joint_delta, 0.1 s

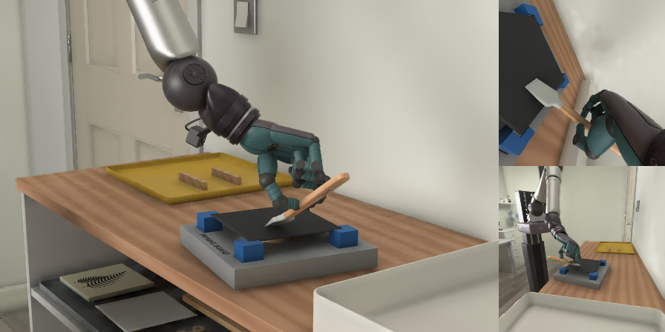R joints 1 52 -23 103 -26 -29 -10, 625 -191 111, 27 -51 -81, 92 38 7, 4, tips 18 33 106, 19 59 108, 6 45 63, -10 43 56, -22 42 51. Torso joints 793. Base. Camera 455 -1273 419, 8 97 -22, 100 -8 0

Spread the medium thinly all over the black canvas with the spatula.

R396489469557619491450496t500504498i501492495m500500500r500500500l500500500 B500500500
